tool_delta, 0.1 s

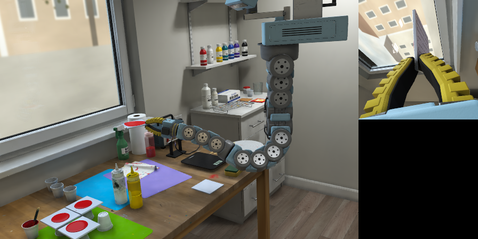R -192 428 1570, -93 -19 33, -18 98 6, 4. Base. Camera 716, -2 26 97, 100 8 0

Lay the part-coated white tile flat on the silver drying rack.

R500500500500500500496 B488467431
